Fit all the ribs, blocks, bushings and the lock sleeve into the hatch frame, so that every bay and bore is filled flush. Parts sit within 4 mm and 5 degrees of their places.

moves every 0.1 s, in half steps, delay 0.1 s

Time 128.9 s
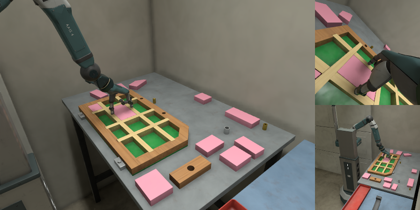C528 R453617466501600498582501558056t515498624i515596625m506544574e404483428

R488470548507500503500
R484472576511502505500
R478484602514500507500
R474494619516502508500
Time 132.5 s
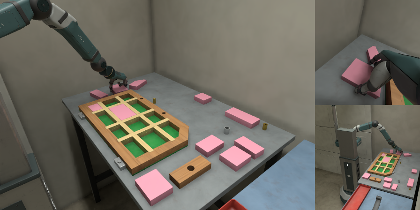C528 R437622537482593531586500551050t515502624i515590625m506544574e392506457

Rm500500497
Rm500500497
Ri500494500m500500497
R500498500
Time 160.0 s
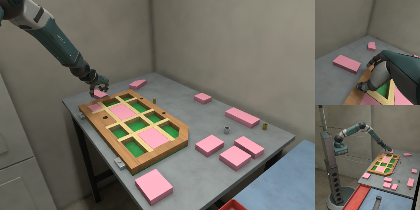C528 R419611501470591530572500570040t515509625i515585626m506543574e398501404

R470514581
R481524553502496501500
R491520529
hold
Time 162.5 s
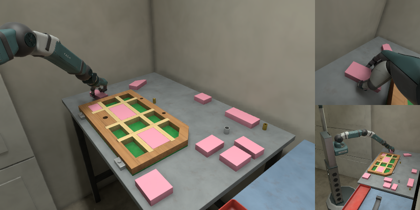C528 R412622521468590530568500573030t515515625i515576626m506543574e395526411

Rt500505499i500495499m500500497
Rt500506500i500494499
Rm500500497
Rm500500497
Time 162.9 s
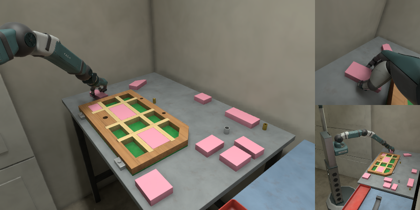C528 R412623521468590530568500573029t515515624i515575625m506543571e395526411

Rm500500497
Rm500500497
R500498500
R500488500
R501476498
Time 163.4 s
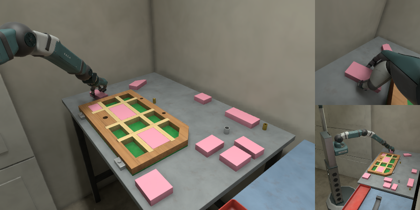C528 R411622521468590530568500573029t515516624i515575625m506543567e395526411

R503450493
R508428484498500499500
R522418459497500496500
R535424432494500495500
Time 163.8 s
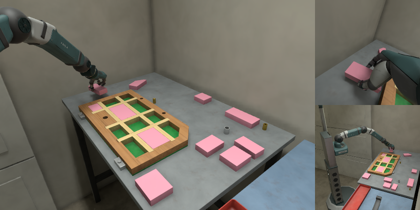C528 R413610518469590530568500573029t515516624i515575625m506543567e395516409

R545448411490500493500
R553474394488500492500
R558492388486500491500
R558498388486500491500
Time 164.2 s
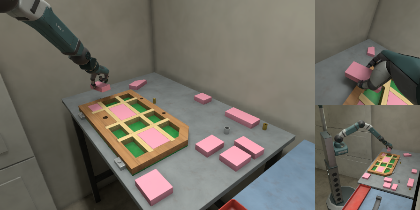C528 R423601497474594524569500573029t515516624i515575625m506543567e399495400

R559500386486502491500
R559502386486502491500
R559502386486502493500
R561502387486504493500
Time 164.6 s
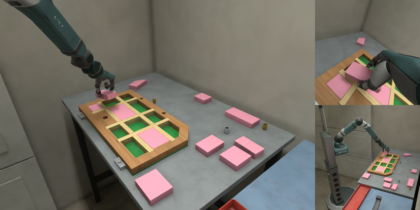C528 R436601472480597516570503572029t515516624i515575625m506543567e404483391

R561502385487506496500
R561502385487506496500
R563502386487506496500
R563502386486508498500
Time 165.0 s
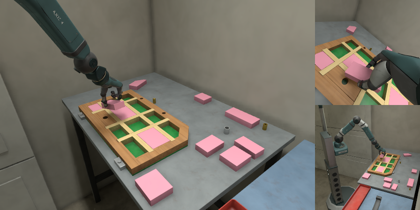C528 R448601448484598508573506568029t515516624i515575625m506543567e410476381

R561500385486508498500
R562502383486510498500
R562506388487510498500
R558512397489510499500
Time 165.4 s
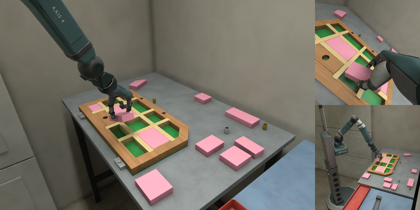C528 R461601423486599499578512562029t515516624i515575625m506543567e415471370

R545522420491508500500
R531530444493506501500
R519522469
R509510486
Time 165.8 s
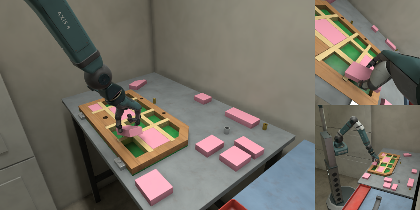C528 R469606408485599494581515557029t515516624i515575625m506543567e421472365

hold
hold
hold
R503506499
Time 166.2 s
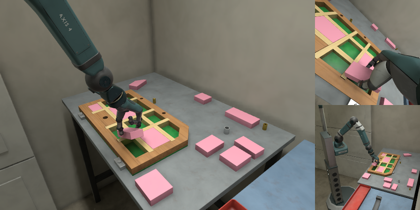C528 R469606407486599494581515557029t515516624i515575625m506543567e422473365

R504514497499500502500
R505516494497500501500
R507516490
R507518486498500499500
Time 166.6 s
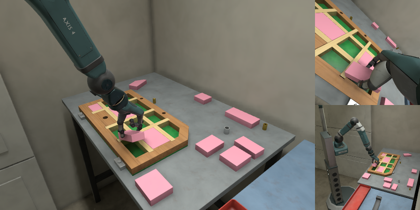C528 R470609406485599493581516557029t515516624i515575625m506543567e424474365

R508520484
R507518486498500499500
R505514489
R503510493
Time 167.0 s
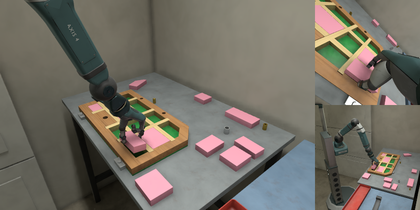C528 R472613403486599492581517556029t515516624i515575625m506543567e427477365

R502508496
R503506495
R505504494498500499500
R505502494
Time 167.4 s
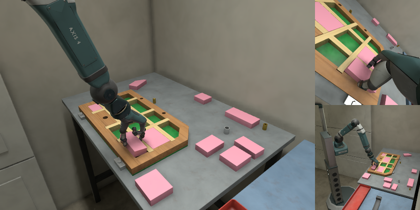C528 R472615402486599491581517556029t515516624i515575625m506543567e428478366

R507502495
R508502502t499506499i501495499m500501499
R508502506501500498500
R503504504505500494500
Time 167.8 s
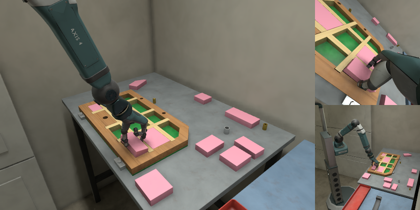C528 R473615402486599491581517556029t515515624i515575625m506544567e429479365

R496504500509500486500
R494504499509500486500
R496506500507500490500
R494508499506500492500
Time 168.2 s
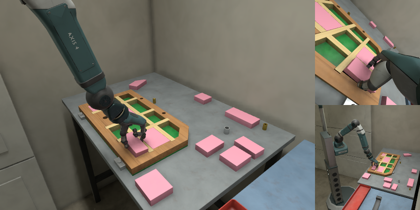C528 R473616402494600496582507557029t515515624i515575625m506544566e429479366

R495508497506500492500
hold
R498502499
hold
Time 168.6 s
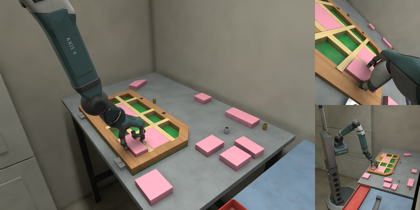C528 R472617402498600500582502557029t515515624i515575625m506544566e430480366

hold
Rt499503500i500497500
Rt500499500i500499500
Rt500498500i500502500
Rt500497500i500504500
hold
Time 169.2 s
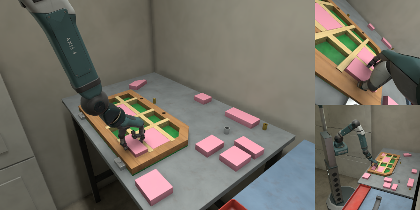C528 R472617402498600500582502557031t515514624i515576625m506544566e430480367

Rt500498500
Rt500499500
hold
R500500500i500502500
R500498500
hold
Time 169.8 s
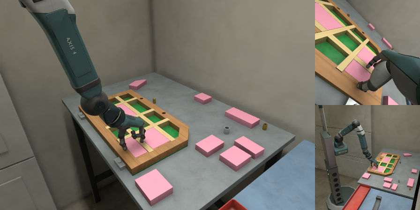C528 R472617402498600500582502557035t515512624i515579625m506544566e430480367

Ri500501500m500500503
Rt500501500m500499505
Rm500500506
Rm500500505
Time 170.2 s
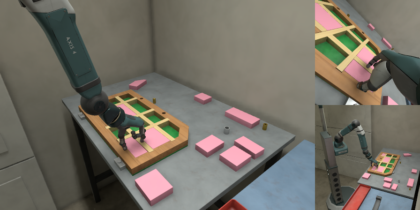C528 R472617402498600500582502557035t515512624i515580625m506544569e430480366

R502492496t500489500i500512500
R504482491499500497500t500483500i500517501
R512476470495500496500i500516500
R524476441493500492500
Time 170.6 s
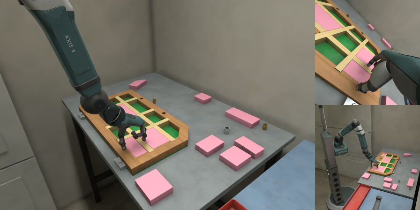C528 R473615401499600499582501557049t515504625i515591626m506544574e429479365

R537482413489500490500
R545492395485500489500
R549500388484502488500
R549502388484502488500
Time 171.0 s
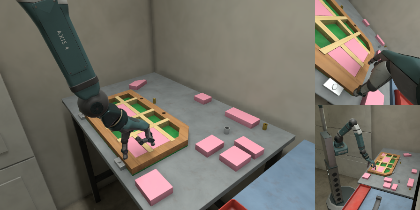C528 R480612384506599492582500557061t515495624i515599625m506544574e431475356

R542506403485502490500
R532516429488500492500
R519518456493500497500
R509512480496500498500
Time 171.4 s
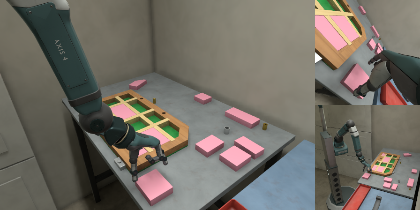C528 R489613364513597481583500556061t515495624i515599625m506544574e436477347

hold
hold
hold
R499506497
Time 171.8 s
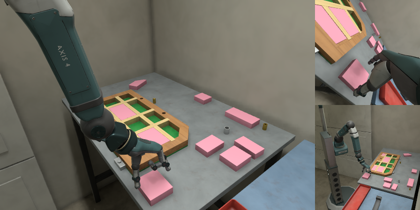C528 R490615361514597480583500556061t515495624i515599625m506544574e438478346

R499512497
R498522499
R500530500
R500530500
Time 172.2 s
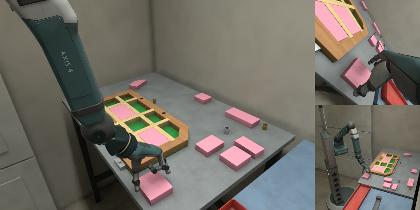C528 R490618361514597479583500556061t515495624i515599625m506544574e440480346

R498522499
R498510499
hold
R500500500
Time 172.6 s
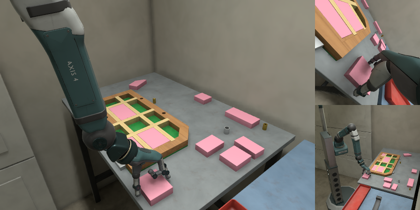C528 R490622361514597479583500556061t515495624i515599625m506544574e442484347

Rt500506500i500494500
hold
Rt500505500i500494500
Rt500505500i500494500
Rt500505500i500494500
Rt500501500i500498500
Rt500505501i500495501m500500499
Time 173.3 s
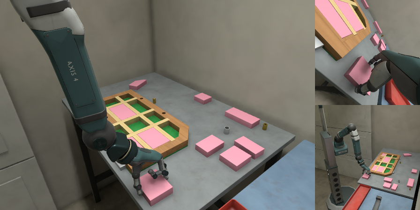C528 R490622361514597479583500556050t515502624i515590625m506544574e443484347

Rt500506501m500500497
Rt500507500i500494500
Ri500494500m500500497
Rm500500497
Rm500500497
hold
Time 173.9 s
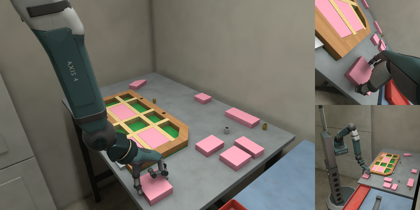C528 R490622361514597479583500556049t515503624i515590625m506544569e443484347

R500494500m500500498
R500484500
R498462504
R498434513502500501500
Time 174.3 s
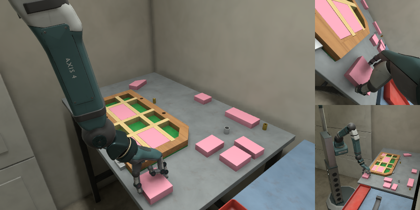C528 R490620361514597479583500556049t515503624i515590625m506544567e442483347

R493424534505498504500
R486432566508498506500
R481454595511496510500
R478478616514496513500
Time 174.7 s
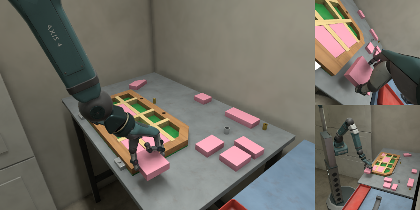C528 R488605371511598484582500557049t515503624i515590625m506544567e431472347

R475494626514498513500
R473500631513498515500
R472500633513498515500
R470500632513500515500
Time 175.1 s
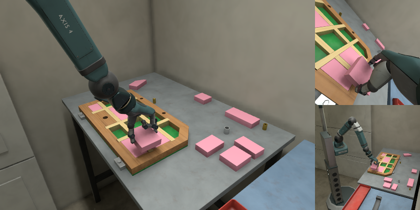C528 R482603398500600494581504559049t515503624i515590625m506544567e426472358

R471500630511502514500
R473500627510502516500
R475508608507502512500
R481520577505502509500
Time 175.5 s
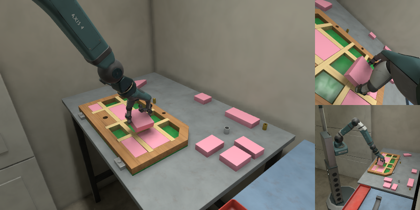C528 R477604426489599501581508559049t515503624i515590625m506544567e423477369

R487520545504502506500
R495512520
hold
hold
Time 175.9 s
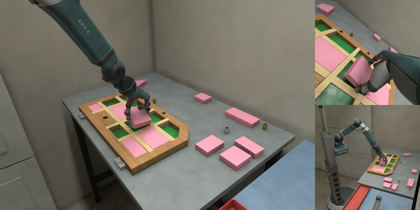C528 R475607434485599503581510558049t515503624i515590625m506544567e424482375

hold
R499510502
R498520504503500499500
R496520505
R495514506
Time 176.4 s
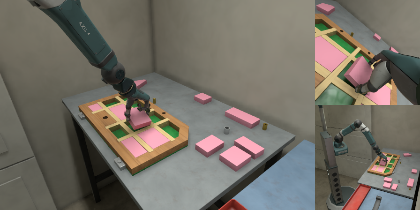C528 R474609434486599503581510558049t515503624i515590625m506544567e424483376

R492514507502500501500
R490514511
R491514509501500503500
R495510506
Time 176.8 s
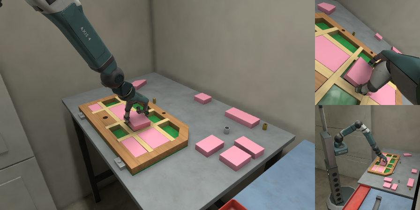C528 R473613436486599504581509558049t515503624i515590625m506544567e425485378

R496508505
R496506505
R496506505
R496504505502500501500
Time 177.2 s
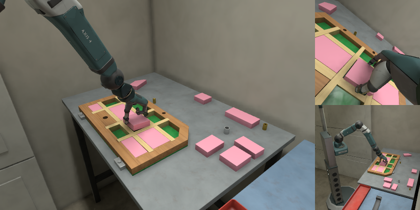C528 R472614437485599505581510558049t515503624i515590625m506544567e425487380

R495502506
R497504507
R503504508
R508502506501500498500
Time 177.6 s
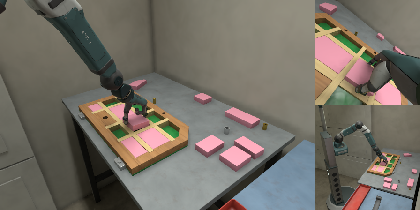C528 R471615438484599505581510558049t514503624i514590625m506544567e425488380

R506504501504500495500
R501506498508500493500
R499506497507500495500
R499506497504500495500
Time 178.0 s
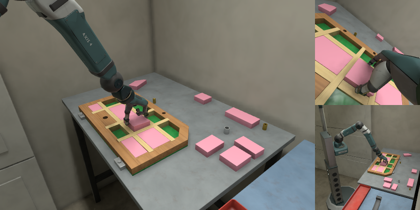C528 R472616439487599508581506558050t514501624i515589625m506544567e425488381

R497506496504500495500
R497506496504500495500
R497504496
hold
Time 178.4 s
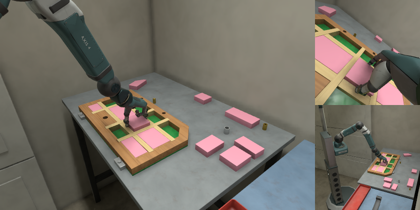C528 R472617438491599512581501558050t515502624i515589625m506544567e426489381

hold
Rt500505501i501496501
Rt500502500i500499500
Rt500499500i500501500
Rt500496500i500503500
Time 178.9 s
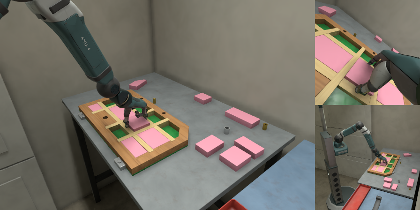C528 R472617438491599512581500558050t514502624i515590626m506544567e426489381

Rt500495500i500505500
hold
Rt500499500i500502500m500500504
Rm500500505
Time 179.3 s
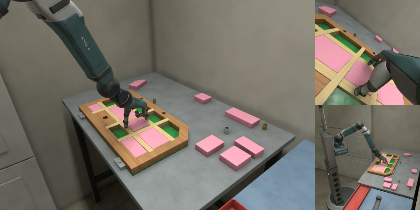C528 R472617438491599512581500558057t514497624i515595625m506544567e426489381

Rt501501500m500500506
R500498500
hold
Rm500500501
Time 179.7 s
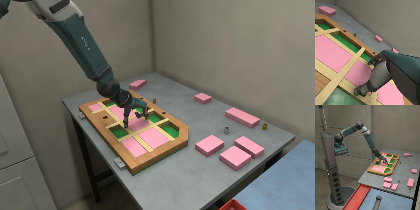C528 R472617438491599512581500558057t515498624i515596625m506544573e426489381

hold
hold
R506488496t500497500i500502500
R516474490499502497500
R541466475497502496500i500502500
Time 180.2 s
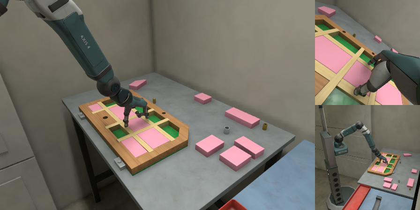C528 R473616437491599512581500558059t515496624i515597625m506544574e425488380

R567466461495504493500
R589478449493504492500
R602492440491504491500
R608500436489502490500
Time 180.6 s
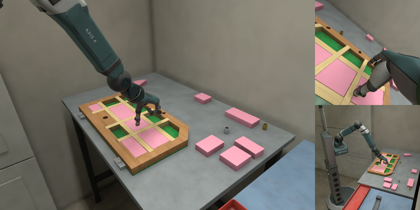C528 R488610428497600507583499556061t515495624i515598625m506544574e429485374

R611500435489502490500
R611500434489502490500
R610500433489500490500
R611500435488500492500
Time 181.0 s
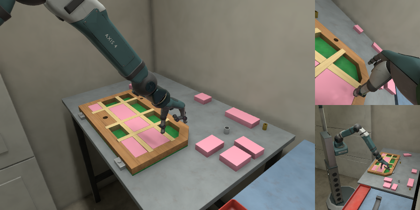C528 R512610414503600499584498555061t515495624i515598625m506544574e438490367

R609500434488500492500
R609500434488498492500
R609500434486498491500
R605504437488498492500
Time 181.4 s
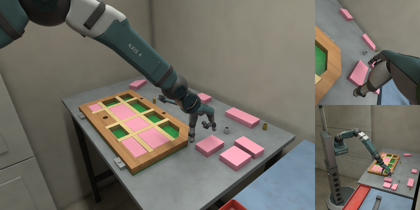C528 R536610400509599489583499555061t515495624i515598625m506544574e447499360

R597508440488498492500
R575520454491496496500
R550528469493498497500
R526520483
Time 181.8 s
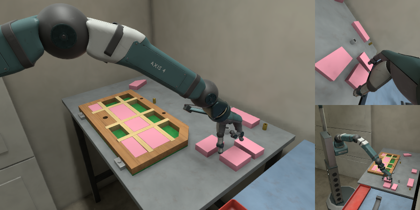C528 R555613389512598482582501557061t515495624i515598625m506544574e455514355

R509508495
hold
hold
R500500500
hold
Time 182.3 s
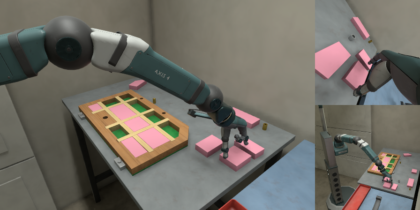C528 R557615387513597481582500557061t515495624i515598625m506544574e456519354

hold
R500504500
R500510500
R500522500
R499530502
R499530502
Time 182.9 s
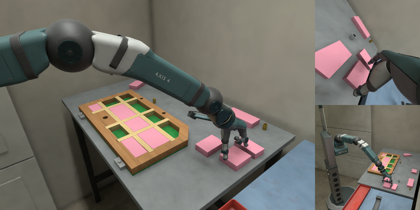C528 R557618387513597481582500557061t515495624i515598625m506544574e456521354

R500522500
R498512499
R500502500
hold
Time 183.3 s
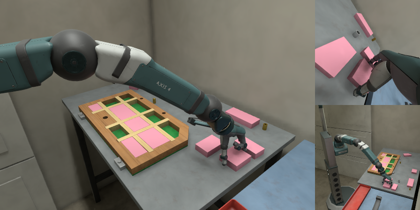C528 R557623387513597481582500557061t515495624i515598625m506544574e457525354

hold
Rt500507500i500495500
hold
Rt500506500i500495500
Rt500506500i500496500
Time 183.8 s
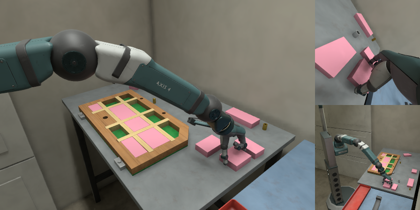C528 R557622387513597481582500557052t515502624i515593625m506544574e457525354

Rt500507500i500495500
Rt500502500i500499500
Rt500505501i500495501m500500499
Rt500506501m500500497
Ri501493501
Rm500500497
